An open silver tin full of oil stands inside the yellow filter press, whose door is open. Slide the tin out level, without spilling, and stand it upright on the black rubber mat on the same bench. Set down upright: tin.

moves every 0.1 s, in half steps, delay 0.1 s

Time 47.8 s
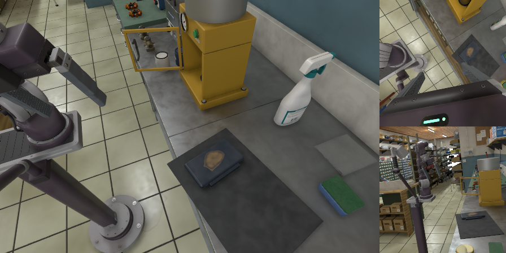C552 R442569319519596521598480501110e383502347

hold
R503502503
R508506510502502499500
R517512524503506497500
R524518538506510494500
R535526558508516493500
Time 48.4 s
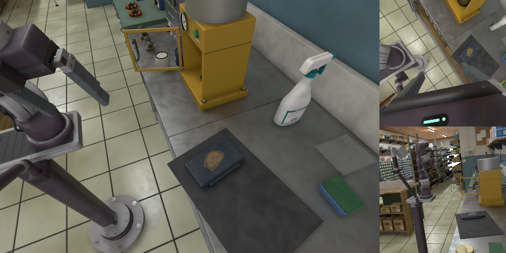C552 R443570321520596521598480500110e383502347

R541534575512520492500
R548540587514524491500
R550544595515526488500
R552546600517528488500
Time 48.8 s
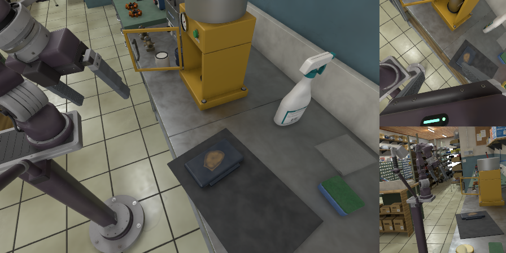C552 R451576334527593525596475487110e381503349

R554544604518528485500
R553544602518528485500
R553544602518528485500
R552546600520528484500
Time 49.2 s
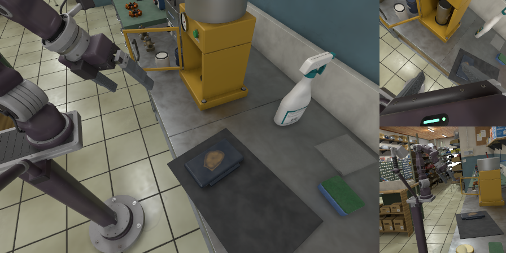C552 R461585353539588528589470467110e380503350

R552546600521528482500
R550546601523528481500
R548546600526528482500
R545546599528528484500
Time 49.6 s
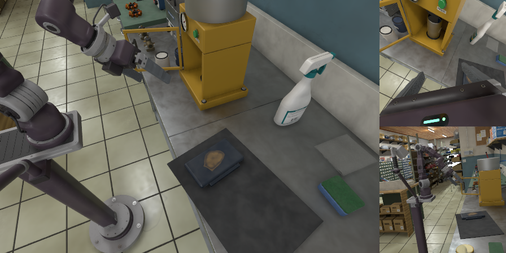C552 R471595372554579530578467447110e388502349

R543546597528528484500e644522481
R539544599531526485500e666542490
R536544591533524484500
R535544587533522484500
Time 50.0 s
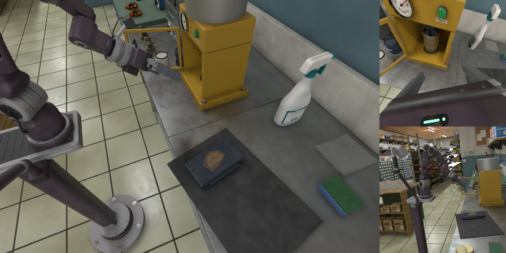C552 R480604390567567531563471428110e414506346

R532546580534520482500
R532548573533520480500
R532546565534518477500
R529544558533514478500
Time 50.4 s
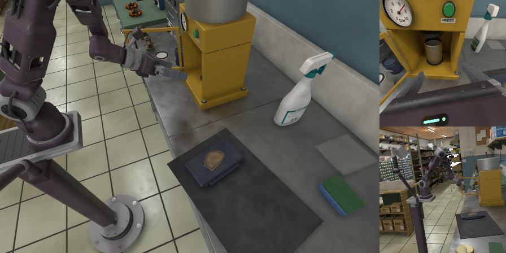C552 R486612405579552533549481415110e444524355

R526542548533512478500
R518536538529510481500
R512530528524508485500
R507522519518504490500
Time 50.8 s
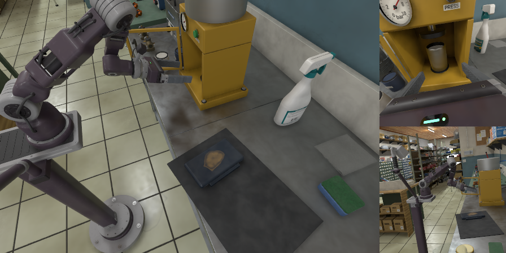C552 R491620415588534535539494408110e458546370

R504514511512502492500
R501506508
hold
hold
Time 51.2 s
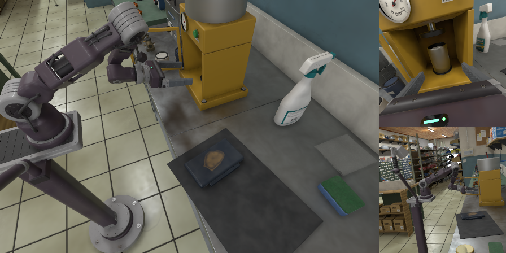C552 R492623417590525535537500407110e461556374

hold
R507502502
R517502507
R535504515502500499500
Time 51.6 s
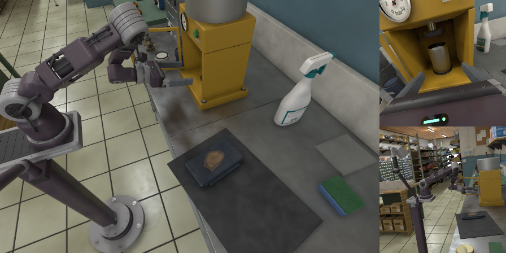C552 R493623418590525535537500407110e461556374

R548508523
R560514532501500497500
R566516538
R571514539501500497500
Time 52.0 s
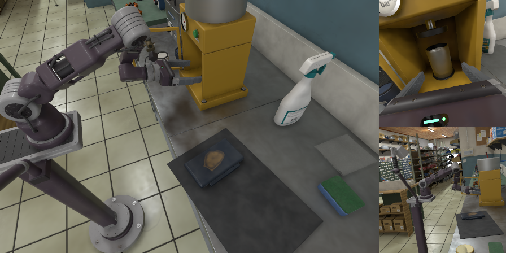C552 R502625423591524535536500407110e463557373

R572510536
R568504531
R564500526
R556500521
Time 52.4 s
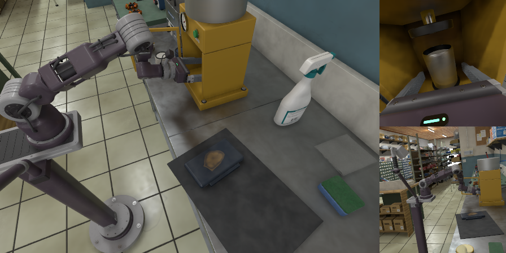C552 R516627429591523535536500407110e464560372

R546500518
R535500515
R526500512
hold
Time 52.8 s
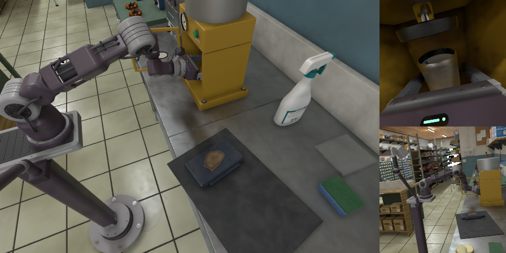C552 R524627432591523535536500407110e465562372

hold
hold
R500500500500500500460
R500500500500500500460
R500500500500500500460
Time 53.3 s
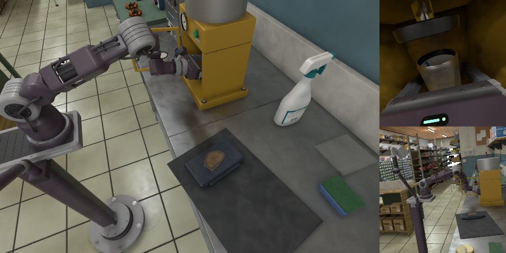C552 R526627433591523535536500407110e465562372

R500500500500500500460
R500500500500500500460
R500500500500500500490
R500498500500500500490
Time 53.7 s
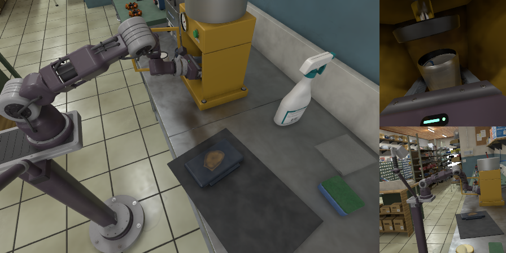C552 R526627433591523535536500407080e465562372

R500496500500500500490
R500492500
R500486500
R500482500
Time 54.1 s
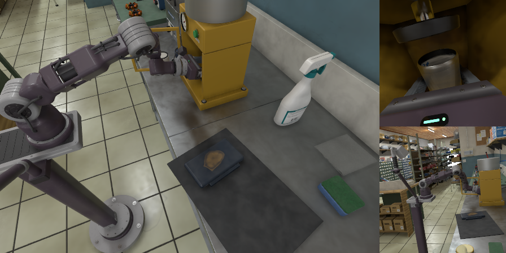C552 R526627433591523535536500407080e465562372

hold
R500492500
hold
hold
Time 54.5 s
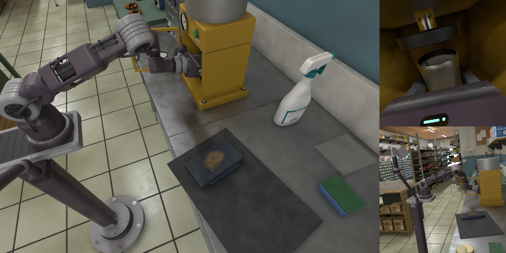C552 R526625433591523535536500407080e464560371

hold
hold
hold
R493498498
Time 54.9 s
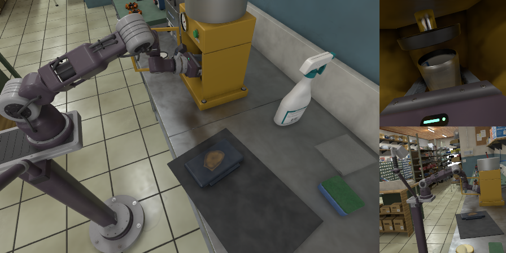C552 R526625433591523535536500407080e464560371

R485498493
R470498487
R455498480
R438498473500502500500
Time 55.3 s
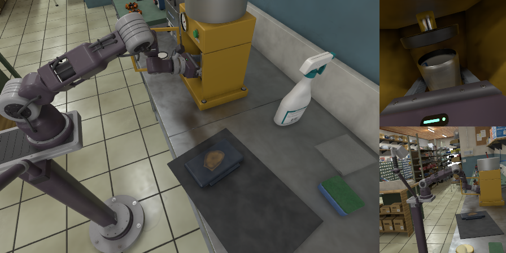C552 R523625432591523535536500407080e464560371

R425498463500504500500
R419500452500506500500
R422500443500508500500
R432500435499512498500
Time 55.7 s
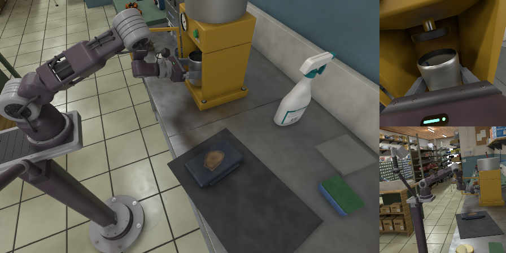C552 R509624425591523534535500406080e463557371

R444498426499514498500e498506511
R461498418500516500500e503506501
R479500410500518500500e508506487
R497500401500520500500e513508472
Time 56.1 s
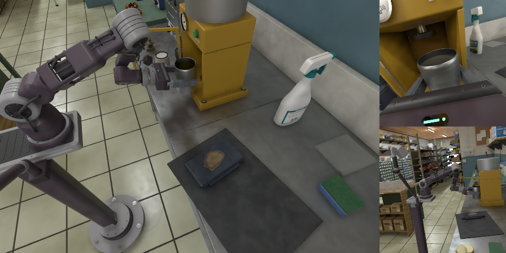C552 R498624412594523527528500404080e463558372

R508500397500520500500
R520500395500520500500
R528500399498518501500
R536500398498518501500
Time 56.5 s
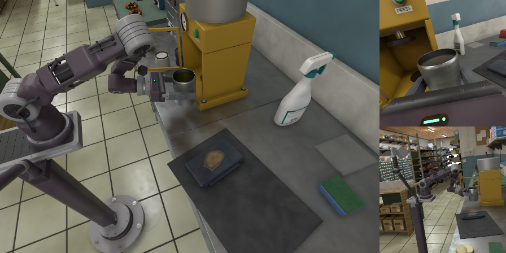C552 R498624393596523516516501401080e466559365

R539498401500516500500
R542498402500516500500
R543498406500514500500
R545498406500514500500
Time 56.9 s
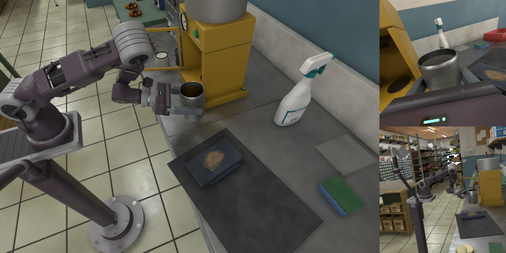C552 R506624374597523506506500400080e467556351

R546498407500514500500e491480438
R546498407500514500500e488480441
R544498408500512500500e486482441
R544498408500510500500e485482440
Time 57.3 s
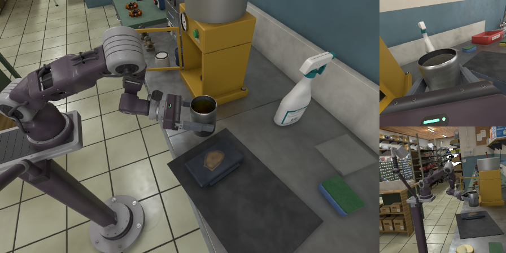C552 R515625356597523497497500400080e466553338

R544498408500510500500
R546496407498510501500
R546496407498510501500
R544498408500510500500e478498431
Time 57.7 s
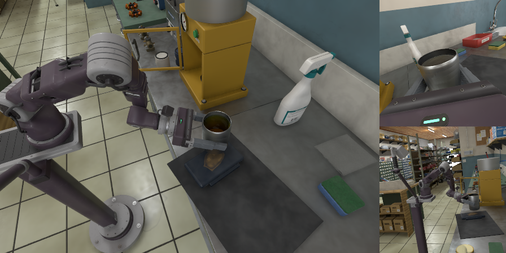C552 R523625339597523491490500400080e463550327

R544498408500510500500e478504431
R544498408500510500500e480504443
R545500410500508500500
R545506410500508500500
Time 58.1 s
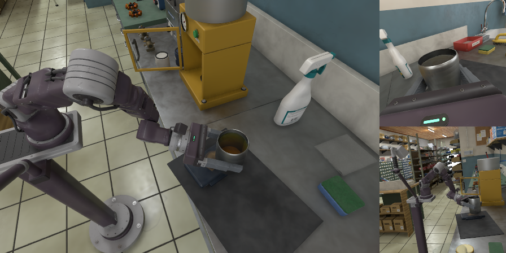C552 R532625321596523484484500401080e459550315

R543514413500508500500
R539522418500508500500
R535530426500508500500
R529532443500506500500
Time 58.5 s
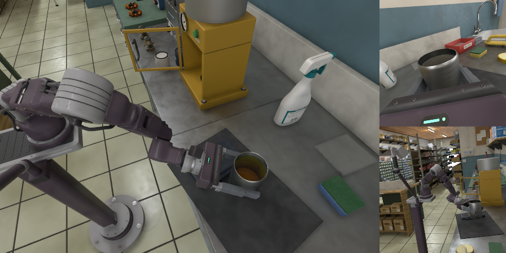C552 R540627304595523480479500402080e457554308

R521534459500504500500
R510530475
R506526487500502500500
R504518494
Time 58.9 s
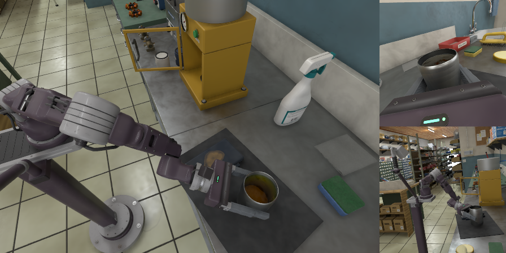C552 R545634295595523477476500403080e458561304

R504514499
R500506500
hold
hold
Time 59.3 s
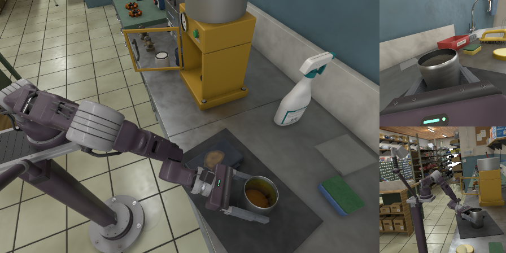C552 R545637294594523476476500403080e459564303

hold
R500502500501500502530
hold
hold
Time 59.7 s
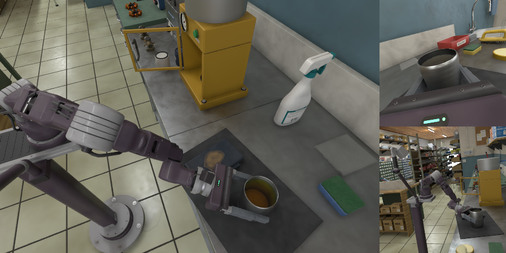C552 R545637294594523476476500403080e459564303

hold
hold
hold
R498500501
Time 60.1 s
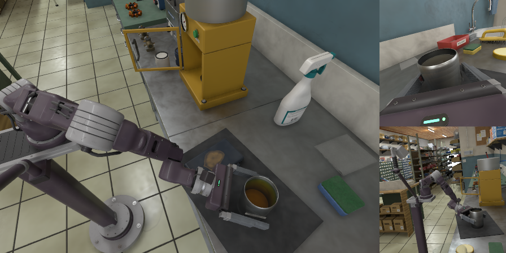C552 R545637294594523476476500403110e459564303

R492500503
R485498505e499494504
R467496509e497486503
R452494513501500502500
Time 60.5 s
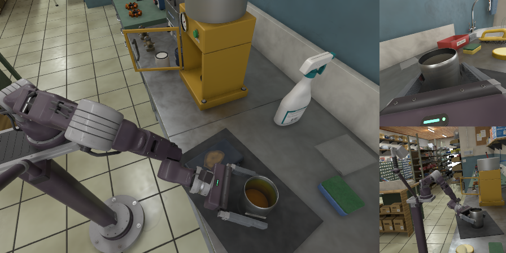C552 R544637294594523476476500403110e458564303

R433488515503500508500
R423480517502500512500
R417470519503500516500
R420466520504500518500
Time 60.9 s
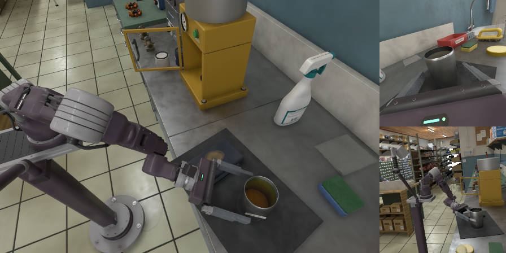C552 R532635297593527477476500403110e456557303

R432466518504500518500
R443468514503500516500
R463476509505500513500
R477484506503500509500
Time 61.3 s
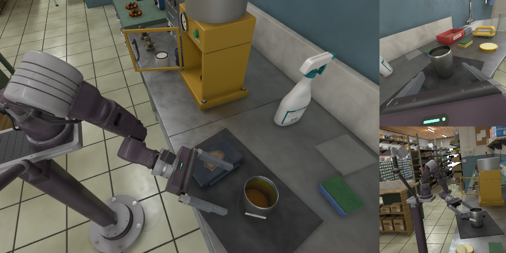C552 R519628301590538477476500403110e449543305

R489492504
hold
hold
hold
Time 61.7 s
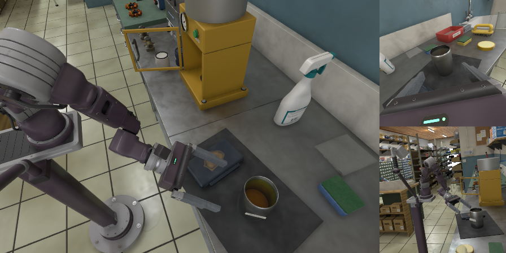C552 R515626302588542478476500403110e446538307

hold
hold
hold
hold
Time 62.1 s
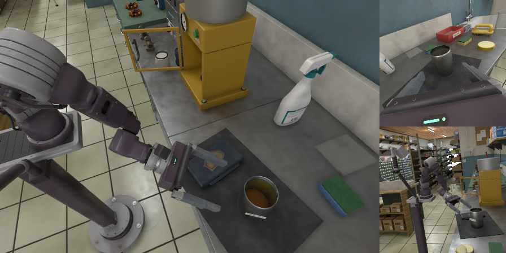C552 R516626302588542478476500403110e446538307

hold
hold
hold
hold
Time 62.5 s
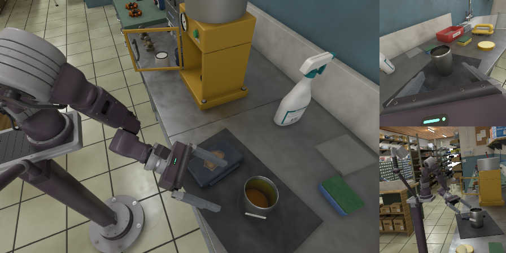C552 R516626302588542478476500403110e446538307

hold
hold
hold
hold
